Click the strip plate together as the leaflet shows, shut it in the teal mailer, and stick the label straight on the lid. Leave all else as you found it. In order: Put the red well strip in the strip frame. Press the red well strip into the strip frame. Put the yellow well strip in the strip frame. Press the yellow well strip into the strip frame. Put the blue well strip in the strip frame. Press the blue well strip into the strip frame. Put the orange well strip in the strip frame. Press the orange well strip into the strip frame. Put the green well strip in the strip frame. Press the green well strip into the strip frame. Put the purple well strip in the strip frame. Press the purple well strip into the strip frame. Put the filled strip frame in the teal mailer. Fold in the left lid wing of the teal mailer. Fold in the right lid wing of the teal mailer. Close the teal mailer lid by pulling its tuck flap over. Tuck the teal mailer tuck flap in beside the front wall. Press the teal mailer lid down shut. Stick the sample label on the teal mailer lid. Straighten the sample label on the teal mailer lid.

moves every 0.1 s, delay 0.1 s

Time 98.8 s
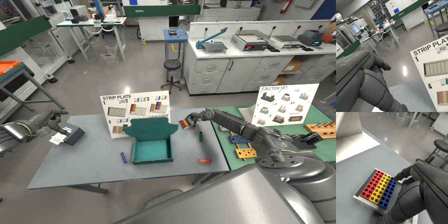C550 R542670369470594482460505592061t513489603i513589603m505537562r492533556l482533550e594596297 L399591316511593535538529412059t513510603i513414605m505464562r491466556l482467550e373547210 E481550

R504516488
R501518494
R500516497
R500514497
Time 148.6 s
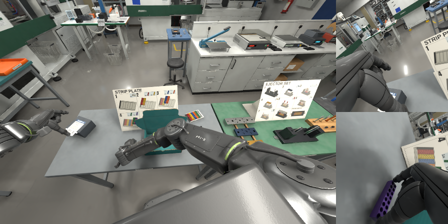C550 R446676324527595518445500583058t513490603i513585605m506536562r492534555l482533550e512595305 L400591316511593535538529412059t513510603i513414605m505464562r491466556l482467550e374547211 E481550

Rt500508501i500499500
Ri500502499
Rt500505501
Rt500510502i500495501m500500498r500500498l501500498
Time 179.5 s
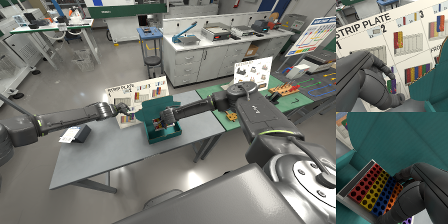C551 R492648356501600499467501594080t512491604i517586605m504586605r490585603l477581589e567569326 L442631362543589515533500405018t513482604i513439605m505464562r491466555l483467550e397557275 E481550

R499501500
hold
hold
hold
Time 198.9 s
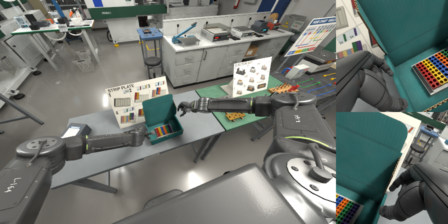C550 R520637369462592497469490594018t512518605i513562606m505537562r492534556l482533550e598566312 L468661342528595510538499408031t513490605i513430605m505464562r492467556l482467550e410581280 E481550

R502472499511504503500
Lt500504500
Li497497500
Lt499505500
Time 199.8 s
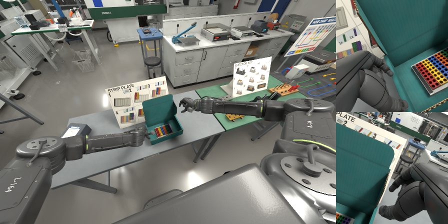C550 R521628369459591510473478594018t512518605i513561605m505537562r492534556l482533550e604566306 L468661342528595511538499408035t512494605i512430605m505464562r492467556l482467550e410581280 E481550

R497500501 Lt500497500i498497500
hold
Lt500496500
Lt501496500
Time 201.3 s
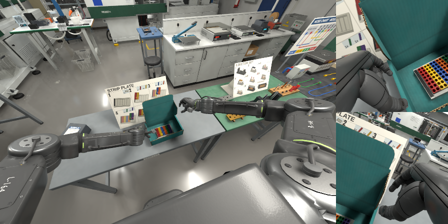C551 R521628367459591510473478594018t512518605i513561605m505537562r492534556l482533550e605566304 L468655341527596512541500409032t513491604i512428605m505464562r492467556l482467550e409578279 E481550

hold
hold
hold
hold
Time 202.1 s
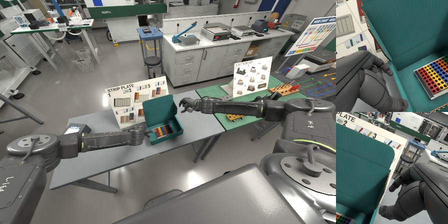C551 R520628368459591510473478594018t512518605i513561605m505537562r492534556l482533550e604566305 L468656341527596512541500409033t513491604i512429605m505464562r492467556l482467550e409578279 E481550

L500515499
L500514498
L499512498
L499511498
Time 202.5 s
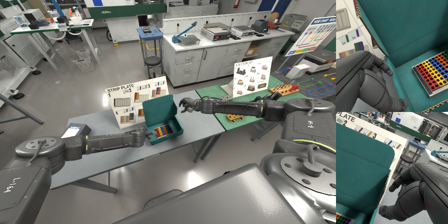C551 R520628368459591510473478594018t512518605i513561605m505537562r492534556l482533550e604566305 L469660341527596512541500409033t513491604i512429605m505464562r492467556l482467550e410581278 E481550

L499511498t499500500
L499513498500500501500
Lt498501500i500501500
Lt497501501
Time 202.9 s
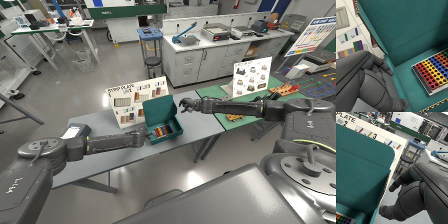C550 R520628368459591510473478594018t512518605i513561605m505537562r492534556l482533550e604566306 L468661342527595512540500409033t515492604i513429605m505464562r492467556l482467550e411582279 E481550

L500513499
Lt496501501i499501500
Lt495500500
hold
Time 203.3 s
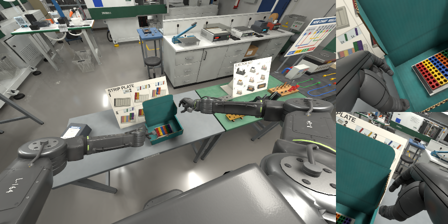C550 R520629368459591510473478594018t512518605i513561605m505537562r492534556l482533550e604566306 L468661342527596511540499408033t515492605i513430605m505464562r492467556l482467550e411582280 E481550

Lt495500500
Lt494499500i499500500
hold
R500500501
Lt494499501
Lt493499501
hold
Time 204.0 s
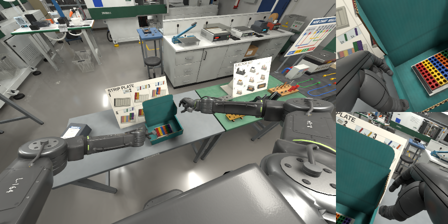C550 R520628369459591510473478594018t512518605i513561605m505537562r492534556l482533550e604566306 L468661342527596511540499409033t514492604i513429605m505464562r492467556l482467550e411582280 E481550

hold
Li499501501
Lt492499500
R495496501502501501500 Lt492499499
R489488503506502502500
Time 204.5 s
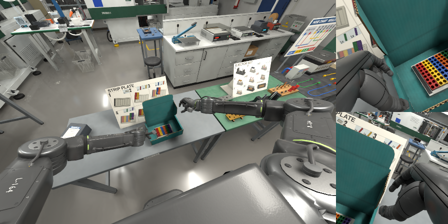C550 R520628369459591510473478594018t512518605i513561605m505537562r492534556l482533550e604566306 L468661342527596511540499409033t514492605i512430606m505464562r492467556l482467550e411582280 E481550

R480479506510503503500
R471470509515505504500e491508507
R465464511518506505500
R460461512520506506500
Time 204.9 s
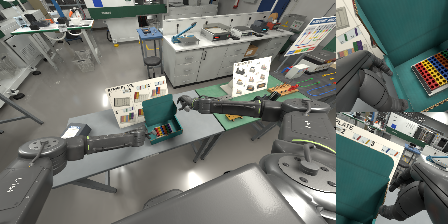C550 R516623370457589518477470592018t512518605i513561605m505537562r492534556l482533550e603568307 L468661342527596512541500409033t513492604i512430606m505464562r492467556l482467550e411582280 E481550

R459465513520506506500 Li501500499
R459473515518506506500 Lt492499499
R460484516516506505500
R461494516513505505500
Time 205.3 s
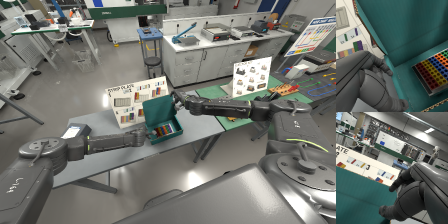C550 R504612374454580538484450585018t512518605i513561605m505537562r492534556l482533550e596573311 L468661342527596511541499409033t513492604i512429605m505464562r492467556l482467550e411582280 E481550

R467504514510504504500 Lt491499500
R477513510e476519507 Li501501501
R486518506e484514504
R493519502
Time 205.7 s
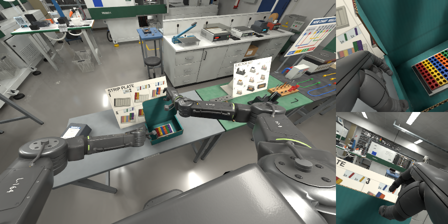C550 R494612379453573549491440580018t512518605i513561605m505537562r492534556l482533550e587580315 L469661342527596511541499409034t513492604i512429605m505464562r492467556l482467550e411582280 E481550

R497515501 Lt490498500
hold
hold
hold
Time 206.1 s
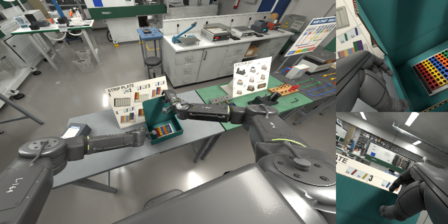C550 R492616380453572550491439579018t512518605i513561605m505537562r492534556l482533550e584583315 L469661342527596511541499409033t514492604i513429605m505464562r492467556l482467550e411582280 E481550

Lt489498500
Li500501501
hold
Rt500506500i500495500 L499513498500501501500
L499513498498501500500e504502501
Rt500506500i500495500 L499513498497500499500
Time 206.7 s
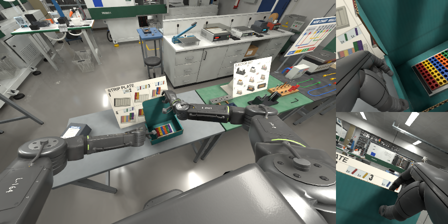C550 R492617380453572550491439579016t512519605i513560605m505537562r492534556l482533550e584583315 L469661342527595511541499409033t513492605i512430606m505464562r492467556l482467550e411582280 E481550

Rt500505500i500495500
Rt500505500i500495500 Lt489499498
Rt500505500i500495500 L499513498498501500500
Rt500506500i501495500 Li501500500
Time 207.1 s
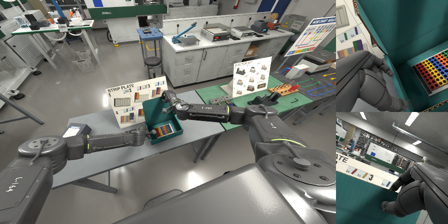C550 R492617380453572550491439579006t513526605i513553605m505537562r492534556l482533550e584583315 L468661342528595511541498409033t512492605i512430606m505464562r492467556l482467550e411581280 E481550

Rt500506500i501495500 Lt497499499
Rt500506500i501494500 Lt506501500
Rt501506498i501494498 Lt509501501
R500501499t502513494i502487494m500500498r500500498l500500498 Lt508501501i498499501
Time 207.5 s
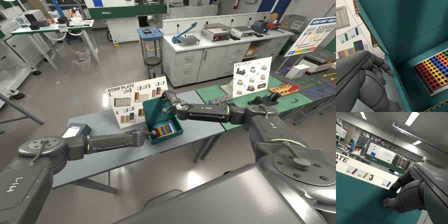C550 R492617380453572550491439579000t512531606i513550606m505537562r492534556l482533550e585583315 L468661343527595512541500409031t504491603i514430605m505464562r492467556l482467550e411582280 E481550

R502503495501500500500t502520490i503480490m500500497 Lt507501501
R504505489503500500500t502521490r500500497l501500498 Lt508501501
R507507484504501501500i502485493m500500497l501501498 Lt509501501
R507511481505502502500t502519492m500500497r500500498 Lt510501501i497498501
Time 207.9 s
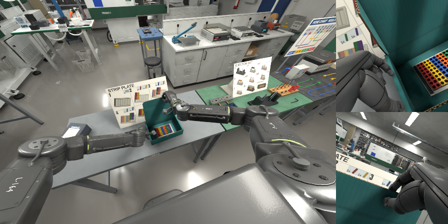C550 R493617378453572551491439578000t513533604i517546604m505537560r492534554l482533548e585583314 L468661342527596512540500408032t507491604i514431605m505464562r492467556l482467550e411582280 E481550

R507515481505502502500t502518492i500484492r500500498l500500498 Lt511501501
R507521484505502502500m500500497r500500498l500500498 Lt512502500i496498500
R506525487505502502500t502514494r500500498 Lt512502500
R504528491504502502500e498514491 Lt514503500
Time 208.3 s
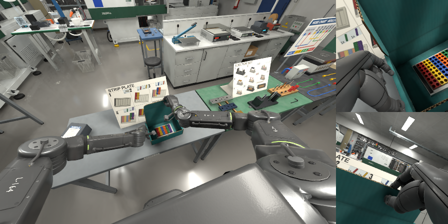C550 R495619373452568556494434575000t514538602i517548605m505537556r492534551l482533546e588587312 L468661343527595512540500408031t508490604i514430606m505464562r492467556l482467550e411582281 E481550

R502529495503501501500t500511495i500480491m500500498r500500498l500501498 Li495499500
R501530499 Lt515504501
R499526503499500500500t500508496i501477490m500500498r500501498 Lt516506500
Rl500501499 Li495502499
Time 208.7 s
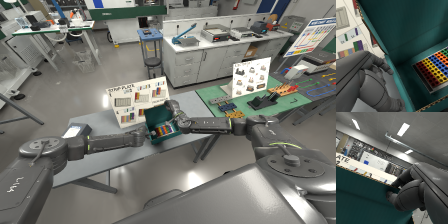C550 R496624370452564560496430571000t514544600i513554606m505537554r492533548l482534544e587590310 L468662343527595512539500408031t509488604i514427606m505464562r492467556l482467550e411582282 E481550

Rt504512494i504478492 Lt517507500i495502499
Rt505515492i504480492r500501499
Lt518505500i495500500
Li495500500
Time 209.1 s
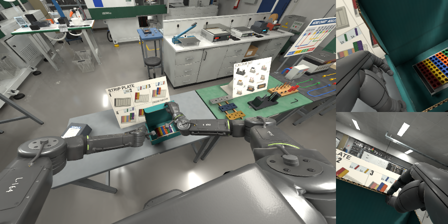C550 R496627370452563561497430571000t511538602i513552605m505537553r492535548l482535543e587592309 L468662343527595511539500408033t510492604i513430605m505464562r492467556l482467550e411582281 E481550

R501508502t502508497i501489497 Lt518505499
R501509501t500499500i499500500 L503506501499498500500i499500500
R500511498i499500500 Lt503499500i501500500
R500513496t502498500i500500499 Lt500498501i502500500
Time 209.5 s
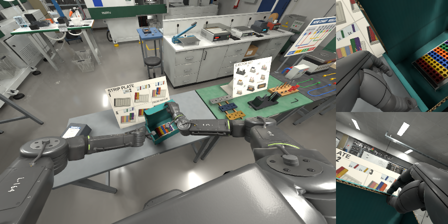C550 R496627369452563560497430571000t510538602i513554606m505537553r492535547l482535543e587591307 L468664342528596509540497408038t527497603i510429605m505464562r492467556l482467550e412582279 E481550

R500514496t501498500i499499499 Lt498497501
R500515497t501497500i500499499 Lt496496501
R500515498t501486502i500502499m500499504r500498502l500499502 Lt494496501
R500516498t502477502i500508499m500499506r500499505l500498503 Lt492496501
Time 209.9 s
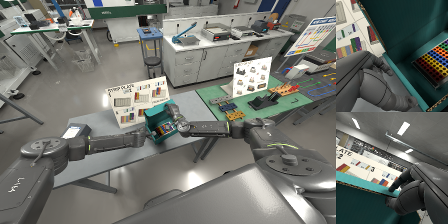C550 R497630368452564560496430571001t511535602i513560606m505537553r492535547l482535543e587593307 L469664341528596510540497409037t527496604i512429605m505464562r492467556l482467550e412583279 E481550

R499516499t501476501i500510498m500499507r500499504l500498505 Lt491496501
R499516500t500486501i499508499m500500505r500500503l500500503 Lt490495500
R499515500m500500504r500500502l500500503 Lt491497500
R499514500t500499500i498497500 Lt494500500
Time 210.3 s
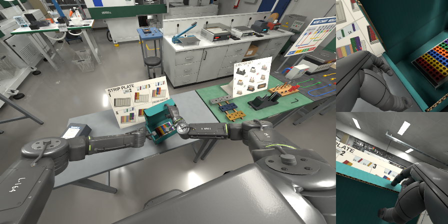C550 R496634368452564560496430572031t512512604i514576604m505536560r492534552l482533547e586595306 L469664341528596510541497409033t518492605i512429605m505464562r492467556l482467550e412583279 E481550

R500507497497500499500i498493500r500500502 Lt497501500
R502496492494498497500i498491501l501500501
R505480489490497494500i498489501r500500502e516478507
R506463490486495491500i499488501e522464512
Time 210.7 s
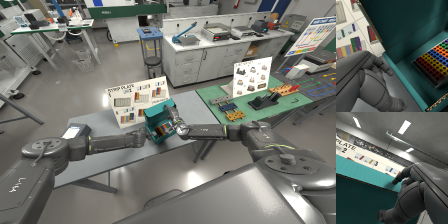C550 R496636367452565559496431573033t512511604i513578604m505536562r492534554l482533549e585595305 L469664341528596510541498409033t513492605i512429605m505464562r492467556l482467550e412583279 E481550

R504451493482494489500i500488500e521454517
R500445497480493488500i501491500e515450520
R489448501479492488500i501495500e501453525
R476457506479492488500i500502500
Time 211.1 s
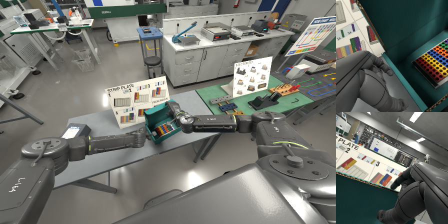C551 R498624364457578545486445582027t512511604i512566605m505536562r492534555l482533550e591583309 L469664341528596510541498409033t513492605i512429605m505464562r492467556l482467550e412583279 E481550

R467466510480492490500i500504500
R464475512482493491500i500503500
R470482510486495493500
R481489505491497496500
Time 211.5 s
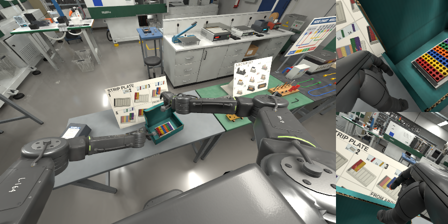C551 R490613367464590524474465590028t512511604i512568605m505536562r492534555l482533550e586573318 L469664341527596510541498409033t513492605i512429605m505464562r492467556l482467550e412583279 E481550

hold
R497497499
hold
hold
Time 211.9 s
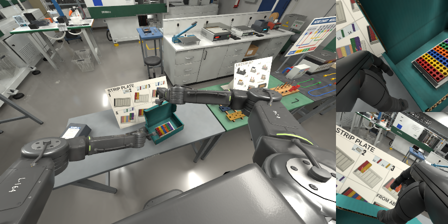C551 R486610368467593516470473592028t512511604i512568605m505536562r492534555l482533550e581570321 L469664341528596510541498409033t513492605i512429605m505464562r492467556l482467550e412583278 E481550

hold
hold
hold
R499499497
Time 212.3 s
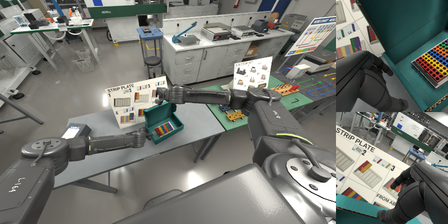C551 R486611368467593516470473592028t512511604i512568605m505536562r492534555l482533550e581570321 L469664341528596510541498409033t513492605i512429605m505464562r492467556l482467550e412583278 E481550

hold
hold
R500500497
R500500498
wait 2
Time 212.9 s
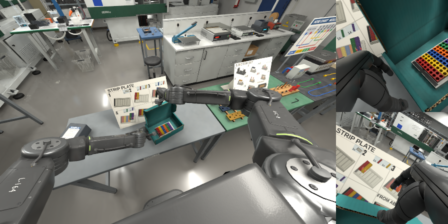C551 R486611368466593516470473592028t512511604i512568605m505536562r492534555l482533550e581570321 L469664341528596510541498409033t513492605i512429605m505464562r492467556l482467550e412583278 E481550

L498492498
L496484498
L497474498501500501500
L499470499502500501500e491482503
L501475500
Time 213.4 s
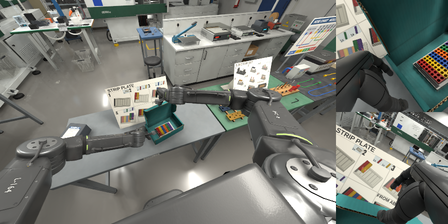C551 R486611368466593516470473592028t512511604i512568605m505536562r492534555l482533550e581570321 L468661340527596510541498409033t513492605i512429605m505464562r492467556l482467550e410581278 E481550

hold
L500493499501500500500
hold
hold
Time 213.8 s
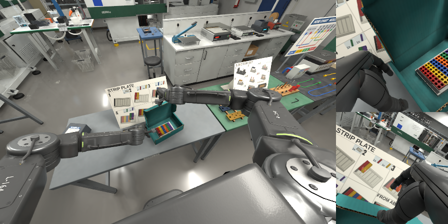C551 R486611368466593516470473592028t512511604i512568605m505536562r492534555l482533550e581570321 L468655341527596511541500409033t513492605i512429605m505464562r492467556l482467550e409577279 E481550

hold
L504503499500496500500
L509507500500491500500
L513512500500487500500
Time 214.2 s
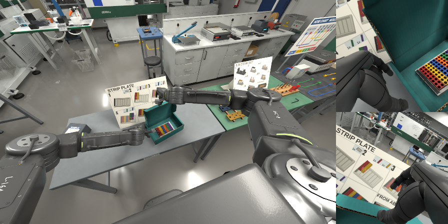C551 R486611368466593516470473592028t512511604i512568605m505536562r492534555l482533550e581570321 L468654341527596512541500409033t513492605i512429605m505464562r492467556l482467550e409577279 E481550

L515515500500485500500
L511515500500488500500
L507514499
R499499498 L503514498
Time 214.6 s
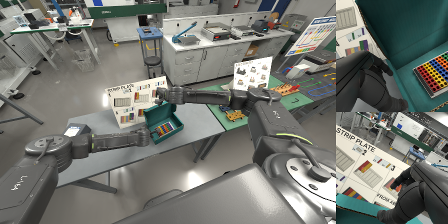C551 R486611368467593516470473592028t512511604i512568605m505536562r492534555l482533550e581570321 L472659341525596515553500415033t513492605i512429605m505464562r492467556l482467550e415583280 E481550

L500513498
L499512498
L499513498
L500513499
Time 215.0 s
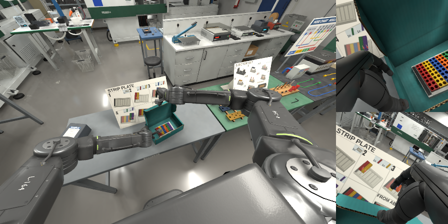C550 R486610368466593516470473592028t512511604i512568605m505536562r492534555l482533550e581570322 L473661342525596516556499417033t514492605i513429605m505464562r492467556l482467550e417585281 E481550

Lt497501500
Li499501500
Lt496500500
hold
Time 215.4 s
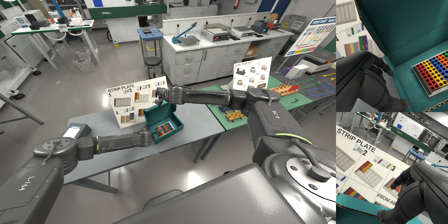C550 R485611369467593516470473592028t512511604i512568605m505536562r492534555l482533550e581570323 L473661343525595516556499417033t515492604i513429605m505464562r492467556l482467550e417586281 E481550

Lt495500501
hold
Lt495499501i499500501
R500500502 Lt494499500
R501500503
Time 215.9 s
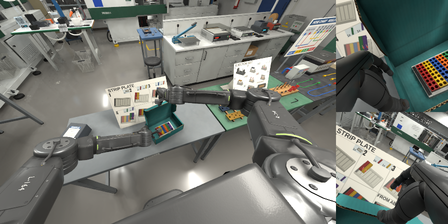C550 R485611369467593516470473592028t512511604i512568605m505536562r492534555l482533550e581570323 L473661343526595516556499417033t514492605i513430605m505464562r492467556l482467550e417585281 E481550

Lt494499500
Lt493499500
hold
hold
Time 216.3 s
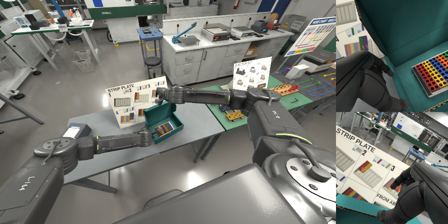C550 R486610369466593516470473592028t512511604i512568605m505536562r492534555l482533550e581570323 L473661343525595516556499417033t514492605i512430606m505464562r492467556l482467550e417585281 E481550

R493503505500496500500
R487507508499491500500 L500513499499500500500t493499500
R480512512499486499500 Lt492499500
R479516511499484499500
R488517502500488500500
